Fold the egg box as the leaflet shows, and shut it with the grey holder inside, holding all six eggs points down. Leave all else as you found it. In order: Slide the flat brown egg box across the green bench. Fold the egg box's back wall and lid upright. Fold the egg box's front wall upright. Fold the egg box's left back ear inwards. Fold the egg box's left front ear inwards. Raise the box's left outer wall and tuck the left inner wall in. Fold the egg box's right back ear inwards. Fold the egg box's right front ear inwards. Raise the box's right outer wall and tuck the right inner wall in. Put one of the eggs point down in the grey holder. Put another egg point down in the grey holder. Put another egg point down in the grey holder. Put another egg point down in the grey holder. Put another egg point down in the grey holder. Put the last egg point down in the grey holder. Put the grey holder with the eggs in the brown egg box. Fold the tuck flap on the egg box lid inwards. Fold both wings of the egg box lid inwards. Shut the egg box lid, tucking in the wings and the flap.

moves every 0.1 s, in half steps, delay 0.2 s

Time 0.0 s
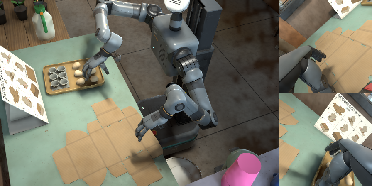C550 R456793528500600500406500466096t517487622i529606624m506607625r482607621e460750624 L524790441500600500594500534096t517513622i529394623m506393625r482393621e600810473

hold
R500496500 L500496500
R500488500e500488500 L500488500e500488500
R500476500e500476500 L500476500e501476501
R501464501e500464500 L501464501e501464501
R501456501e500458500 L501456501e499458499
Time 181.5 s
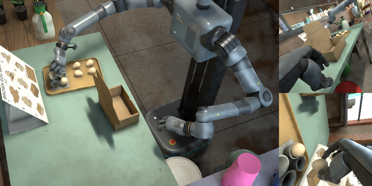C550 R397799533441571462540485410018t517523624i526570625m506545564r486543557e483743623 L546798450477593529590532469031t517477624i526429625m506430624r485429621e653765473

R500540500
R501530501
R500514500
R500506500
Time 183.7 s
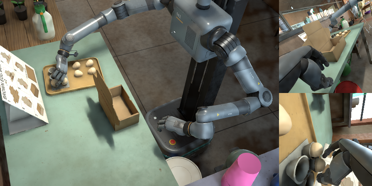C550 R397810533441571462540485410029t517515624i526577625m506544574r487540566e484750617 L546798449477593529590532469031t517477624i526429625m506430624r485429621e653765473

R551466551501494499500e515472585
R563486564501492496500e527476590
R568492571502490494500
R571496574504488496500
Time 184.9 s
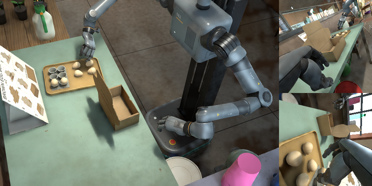C550 R435802572451576457554487417029t517515624i526577625m506544575r487540566e503729662 L546798450477593529590532469031t517477624i526429625m506430624r485429621e653766473

R512510513
hold
hold
R499520501
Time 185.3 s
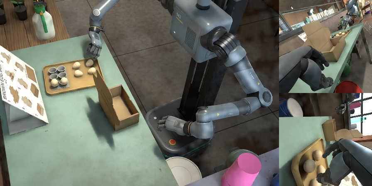C550 R442806579453576456555486417029t517515624i526577625m506544575r487540566e509728667 L546797450477593529590532469031t517477624i526429625m506430624r485429621e653766473

R499538501
R499548501
R500544500
R500526500
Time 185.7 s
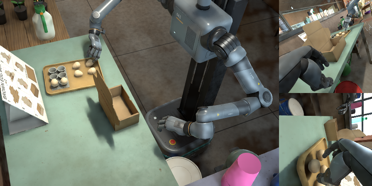C550 R442813579453577456555486418029t517515624i526577625m506544575r487540566e509734666 L546798450477593529590532469031t517477624i526429625m506430624r485429621e653766473

R500508500
hold
hold
hold
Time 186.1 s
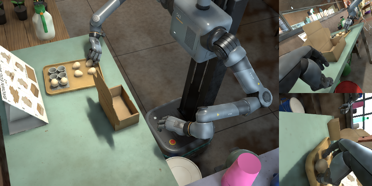C550 R442816579453577456555486418029t517515624i526577625m506544575r487540566e509737665 L546798450477593529590532469031t517477624i526429625m506430624r485429621e653766473

hold
Rt500506500i499495500
Rt500512500i499489500
Rt500512500i499488500
Rt501504499i500496499m500500499
Rt501506498i500494498m500500497r500500498
Rt501510497i499491497r500500497
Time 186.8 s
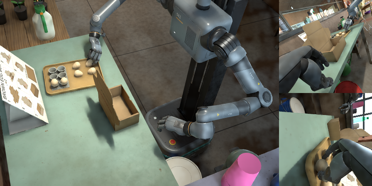C550 R442816579453577456555486418018t516523624i526570625m506544575r487540566e509737665 L546798450477593529590532469031t517477624i526429625m506430624r485429621e653766473

Rt501510498m500500497
Rt501510498i499490498m500500497r500500497
Rm500500497r500500497
Rm500500497
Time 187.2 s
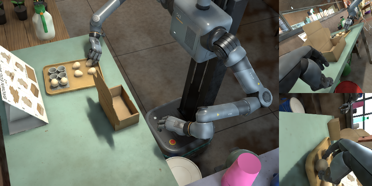C550 R441816579453577456555486418017t516523623i526570625m506544572r487540564e509737665 L546798450477593529590532469031t517477624i526429625m506430624r485429621e653766473

R500482500500504497500m500500497r500500497
R499454499498510490500
R494442495496518483500m500500497r500501497
R488452489494524479500
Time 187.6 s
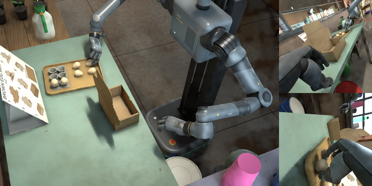C550 R441815579453577456554486417017t516523623i526569625m506544568r487540561e509736666 L546798450477593529590532469031t517477624i526429625m506430624r485429621e653766473

R479466484494528476500m500500497r500501498
R476474484494528476500
R475478486493528475500
R476478484493528475500m500501499r500501499
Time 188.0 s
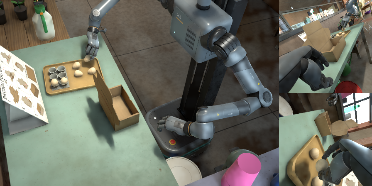C550 R439805577458582462536476410017t516523623i526569625m506544565r487541558e508729666 L546798450477593529590532469031t517477624i526429625m506430624r485429621e653766473

R476478484494528476500
R476476484494530476500
R475478486494530476500
R475478486493530475500
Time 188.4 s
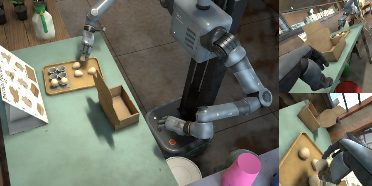C550 R434801574467588466512468406017t516523623i526569625m506545563r487542557e505726664 L546798450477593529590532469031t517477624i526429625m506430624r485429621e653766473

R475478486493528475500
R474478485494528476500
R469484481494530476500
R466492478493530475500
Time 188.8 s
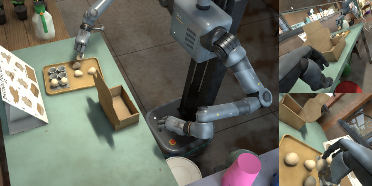C550 R429796571477592468485464408017t516523623i526569625m506545563r486542557e502723661 L546798450477593529590532469031t517477624i526429625m506430624r485429621e653766473

R462498477493530475500t503510499r500501500
R459500477494530476500
R457500476494528476500e468490464 Le499500501
R459500474494528476500
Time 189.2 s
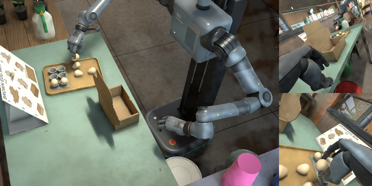C550 R422794566488594468458466416017t516523623i526569625m506545563r486543556e497721657 L546798450477593529590532469031t517477624i526429625m506430624r485429621e653766473

R459502474494530476500
R459504477493530475500
R459502477493530475500
R459502477494530476500
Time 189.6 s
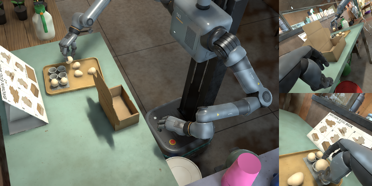C550 R413795560498594467436473428018t517523624i526569625m506545563r486543556e490720648 L546798450477593529590532469031t517477624i526429625m506430624r485429621e653766474

R457502476494530476500
R457502476494528476500
R457502476494528476500
R458502479494530476500
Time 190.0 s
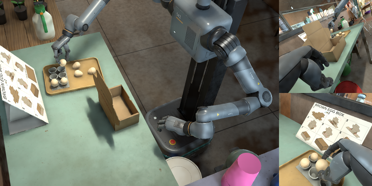C550 R405795555508592462418485445018t517523624i526569625m506545563r486543556e485721639 L546798450477593529590532469031t517477624i526429625m506430624r485429621e653766474

R459504477494530476500
R459502477494530476500
R469502481496522480500
R484500491
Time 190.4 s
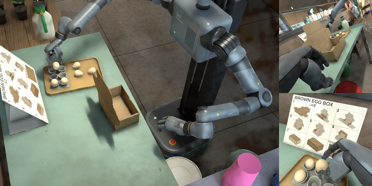C550 R396796549516588455406499465018t517523624i526569625m506545563r486543556e481724629 L546798450477593529590532469031t517477624i526429625m506430624r485429621e653766474

hold
hold
R501498501500502500500
hold
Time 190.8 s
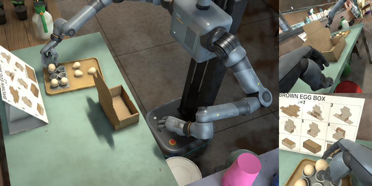C550 R392796547519586452404507474018t517523624i526569625m506545563r486543556e479726622 L546798449477593529590532469031t517477624i526429625m506430624r485429621e653766474

hold
hold
R499530501e498512487
R499558501e499526477
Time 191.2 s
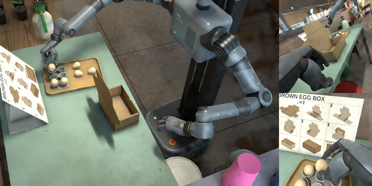C550 R392796547519586452404507475018t517523624i526569625m506545563r486543556e479725623 L546798449477593529590532469031t517477624i526429625m506430624r485429621e653766474

R500566500
R500552500
R501542501
R500528500
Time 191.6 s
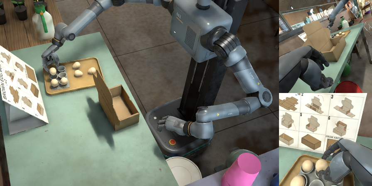C550 R392805547519586452404507475018t517523624i526569625m506545563r486543556e479730619 L546798449477593529590532469031t517477624i526429625m506430624r485429621e653766474

R500514500
hold
R500500500
Rt501510498
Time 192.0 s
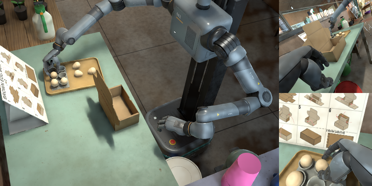C550 R392812547519586452404507475018t517523624i526569625m506545563r486543556e479735616 L546798450477593529590532469031t517477624i526429625m506430624r485429621e653766474

Rt501508498i500493498
Rt500503500i500498500
Rt500499500i500501500
Rt500498500i500501500
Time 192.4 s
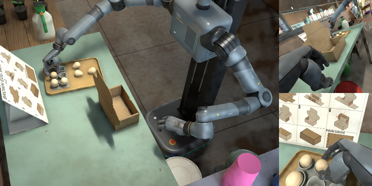C550 R392812547519586452404507475018t516523624i526569625m506545563r486543556e479735616 L546798450477593529590532469031t517477624i526429625m506430624r485429621e653766474

Rt501498500i500502500
Rt501498500i500502500
Rt501494500i501506500m500499502r500499502
Rt500494500m500499506r500498506
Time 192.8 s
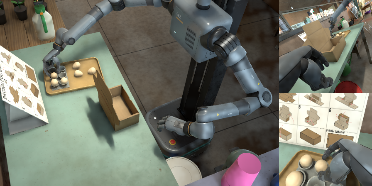C550 R392812547519586452404507475021t517521624i526571625m506545563r486543556e479735616 L546798450477593529590532469031t517477624i526429625m506430624r485429621e653766474

Rt500496500m500498507r500497506
Rm500499507r500498507
Rm500500506
Rr500500503
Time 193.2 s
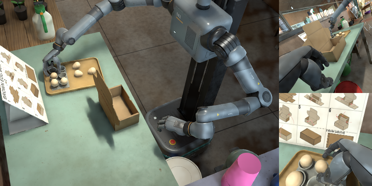C550 R392812547519586452404507475028t517516624i526577625m506543569r487541562e479735616 L546798450477593529590532469031t517477624i526429625m506430624r485429621e653766474

R500494500m500501503r500500502
R501468501500498503500
R503442503502496504500
R507446507505490510500
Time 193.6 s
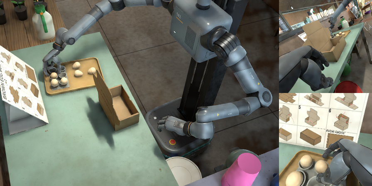C550 R392811547519586452404507475028t517515624i526577625m506544574r487540566e479734617 L546798449477593529590532469031t517477624i526429625m506430624r485429621e653766474

R515468508507482517500
R518486510508476521500
R518494513509474524500
R519496514509474524500
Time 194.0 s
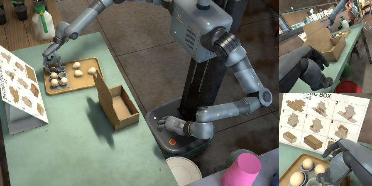C550 R394802548515589457406499465029t517515624i526577625m506544575r487540567e479727623 L546798450477593529590532469031t517477624i526429625m506430624r485429621e653766474

R522496514509474524500
R522496514509474524500
R521496513509474524500e510494528
R521496513509472524500e509492524
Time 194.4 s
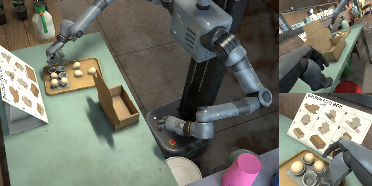C550 R398801552506594465416486447029t517515624i526577625m506544575r487540567e481726631 L546798450477593529590532469031t517477624i526429625m506430624r485429621e653766474

R521498513509472524500e513500528
R521496513509474524500e513502528
R521498516509474524500
R519496514509474524500
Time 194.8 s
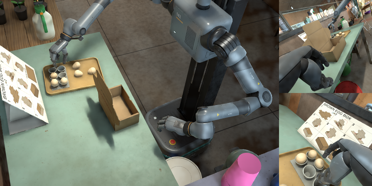C550 R402800555495596471432476431029t517515624i526577625m506544575r487540567e484725636 L546798449477593529590532469031t517477624i526429625m506430624r485429621e653766474

R522498514509474524500
R522496514510474525500
R522498514510474525500
R519498514509474524500
